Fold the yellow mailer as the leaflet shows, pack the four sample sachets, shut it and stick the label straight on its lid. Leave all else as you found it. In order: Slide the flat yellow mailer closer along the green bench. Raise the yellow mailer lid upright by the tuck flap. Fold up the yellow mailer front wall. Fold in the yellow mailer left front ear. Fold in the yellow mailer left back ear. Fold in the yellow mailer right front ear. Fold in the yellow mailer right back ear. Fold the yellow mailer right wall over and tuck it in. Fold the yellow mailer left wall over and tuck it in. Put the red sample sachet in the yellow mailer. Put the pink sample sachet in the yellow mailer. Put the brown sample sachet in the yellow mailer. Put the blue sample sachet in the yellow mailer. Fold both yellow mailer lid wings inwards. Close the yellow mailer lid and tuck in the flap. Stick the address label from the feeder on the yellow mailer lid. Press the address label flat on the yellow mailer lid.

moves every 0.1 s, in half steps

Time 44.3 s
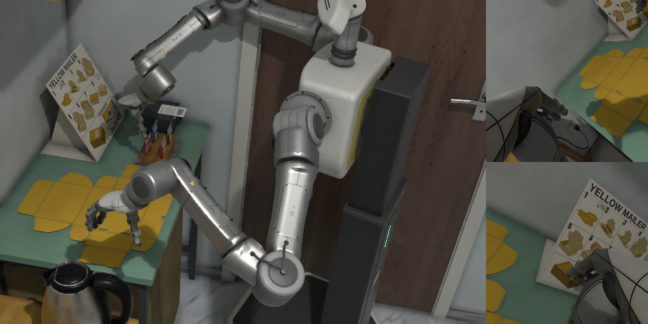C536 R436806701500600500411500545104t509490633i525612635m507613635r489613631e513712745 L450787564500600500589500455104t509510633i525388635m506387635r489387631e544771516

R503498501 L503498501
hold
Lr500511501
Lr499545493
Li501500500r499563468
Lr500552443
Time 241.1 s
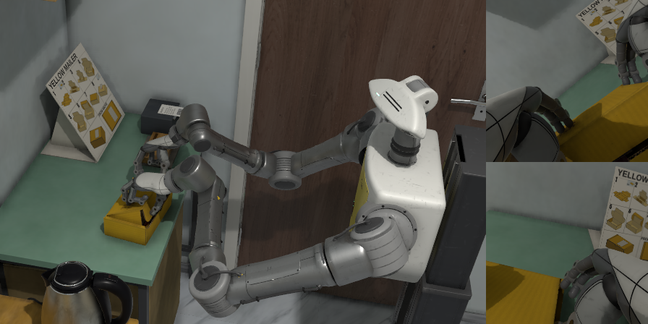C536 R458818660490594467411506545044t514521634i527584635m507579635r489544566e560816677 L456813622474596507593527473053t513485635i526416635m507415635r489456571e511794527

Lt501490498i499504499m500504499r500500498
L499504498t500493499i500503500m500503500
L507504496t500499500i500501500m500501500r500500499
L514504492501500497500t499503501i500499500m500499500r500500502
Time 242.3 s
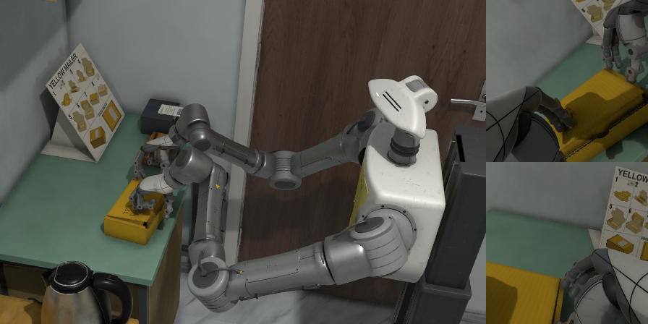C536 R458818660490594467411506545044t514521634i527584635m507579635r489545566e560816677 L466816619499600500596501472057t512487635i526414636m507414635r489456571e510792529

L509524495m500503500
L508524498
L504516498
Lm500498500
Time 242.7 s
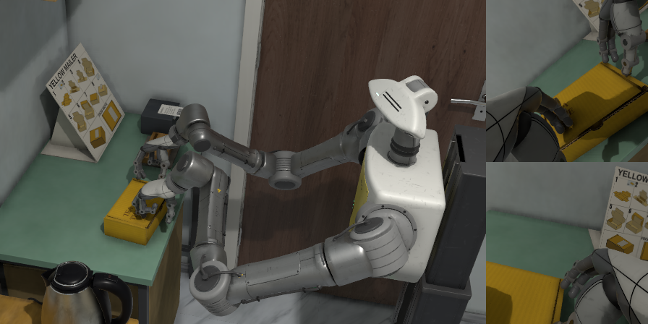C536 R458818660490594467411506545044t514521634i527584635m507579635r489545566e560816677 L467819619500600501596501473056t512487635i526413635m507415635r489456571e511794528

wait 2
R504524498m500499500r500499501 L497500499499502498500t500501499i499501500
R509492504504500500500t500507499i499494500m500497500e502494512 L493470499502508499500t500497499i500504500m500504500
R518456515509500504500t501511498i498492499m500495499r500500498 L486442499504514500500t501494499i500507500m500507500
R534440536518502513500t501510498i499493499m500495499 L480440497510524501500t501491500i500510500m500510500
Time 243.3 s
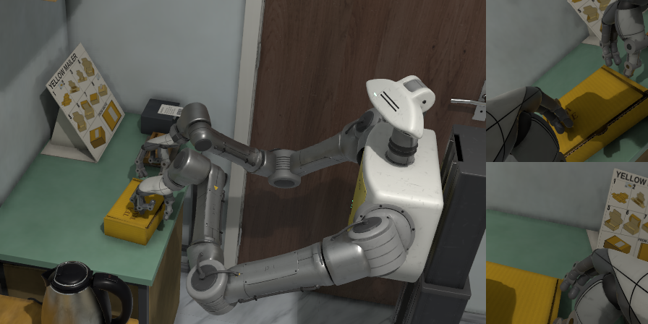C536 R459816662489595470411504546034t515527633i526579635m507576634r489544566e561815680 L465814619500600502595500468050t513484634i526417635m507418635r489456571e510792527

R551446554527504520500t500508499i499495500m499496500r500501497 L476464493514532504500t502490500i500511500m500511500
R554466561529506520500t499494502i500501501m500502502r500499507 L470482491514536504500t502489500i500505500m500506500
R534480541521504513500t499496502i500499501m500499502 L478494494510524501500t502490500i500505500m500504500
R511494517t499497501i501496500 Lt500500499i500502500m500501500
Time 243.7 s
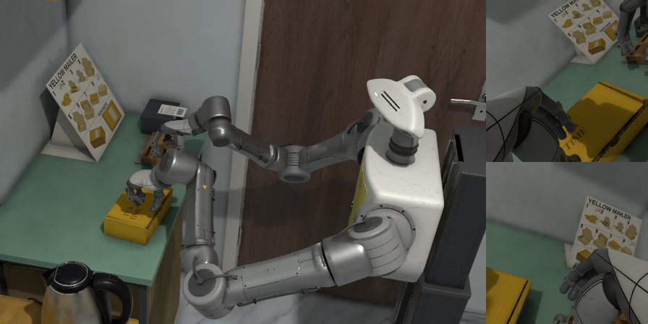C536 R468808673476596487413485548031t515528634i525576635m507575636r489543570e569816687 L460809618500600509586505449028t515471634i526427636m507427635r489456571e508789520

Rt500503499i500498499m500498499r500500501 L499502498t500491497i499509498m500507498r500500498
Rt500500501i500499500m500499499r500500501 Lt500499500i500502500m500501500r499500500
R504498498t500499500 Lm500501500r500500501
Rt500503499i500498500m500497499r500500499 Li500499501r500500501
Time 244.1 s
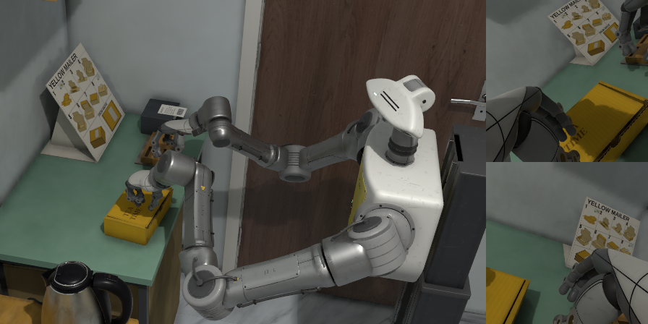C536 R468808674476596488413485548028t515529634i525574635m507572635r489543572e570816688 L460809618500599510586505449022t515469633i526431635m507430635r489456571e508789520

R499500494499500498500t501509498i500495499m500495499r500500497 L504498498500498500500t500502501i500499500m500499501
R487504480493498495500t501511498i500495499m500495499r500500497 L512496498498490501500t500499500i500501500
R488504479t499496501i500501500m500503501r500500499 L514494497498490501500i500499500m500500501
R512492509506502506500t499493502i500502501m500504502r500500502 L498492496504506503500m500501500
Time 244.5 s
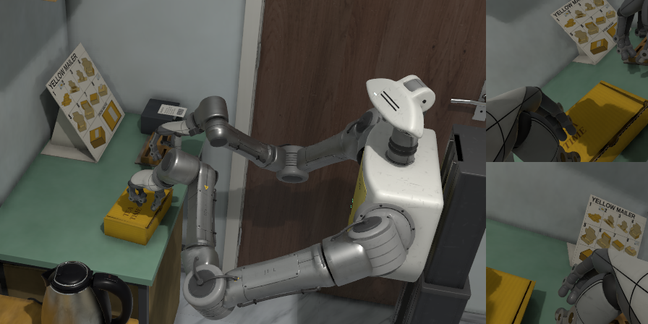C536 R466809671479596484413489547016t516537633i525570635m507568634r489544569e567816686 L461809618499600509588505452023t515469634i526431635m507430636r489456571e509790521

R539480547520506516500m500504501 L477492495511526503500t500499500
R554474564529506523500m500501500r500500502 L467492493514536504500
R555474566531506524500 L467490493515538503500
R554474564532506521500 L464490493516536505500
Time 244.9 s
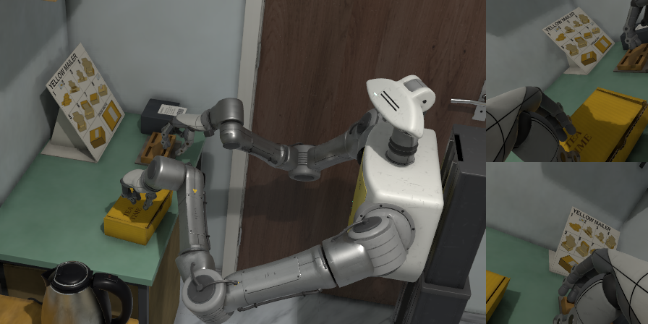C536 R474804683465594502417469547026t515529635i525572635m507572635r489543571e579818693 L455807618500599517576511436022t515468634i525430635m507430635r489456571e508788515

R552474565532506521500 L465490494516536505500
R551476568531506524500 L465490494515538503500
R550482573531506524500e589506529 L465490494515538503500
R545490578530506522500e590504523 L462492493515538503500
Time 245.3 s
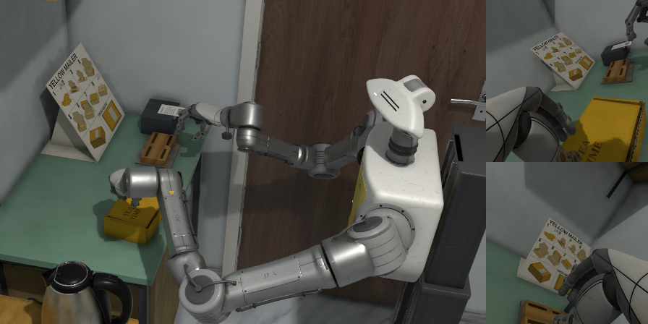C536 R484799698452585523426447541026t515529635i525571635m507572635r489543571e596820699 L448806618504596526556520419022t515468634i525430635m507430635r489456571e506784512

R539496583530506522500e587508513 L462490493516536505500
R531508590531508524500e584514499 L463490495516536505500
R526518597531508524500e575520486 L469490494515532503500
R519524601530506522500 L482492496510520501500
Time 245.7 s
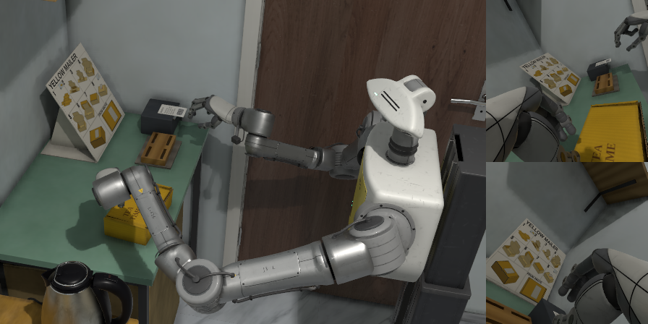C536 R489799714443572540436430532026t515529635i525571635m507572635r489543571e613821700 L442805618508594533536529411022t515468634i525430635m507430635r489456571e504779515

R517528600530506522500 L496496497
R515530601530506522500
R514532600528506521500
R511530594527506520500
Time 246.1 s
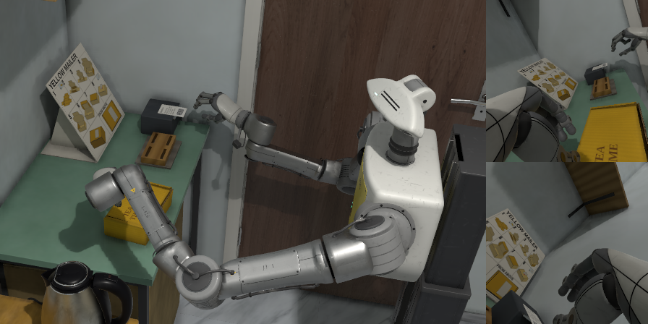C536 R492804738435550557450415517026t515529635i525571635m507572635r489543571e618830689 L440804618510593536531531410022t515468634i525430635m507430635r489456571e504778516

R507532587524504519500
R487556567517504511500e335550329
R465580540510502506500e323514353
R464560513e373492410
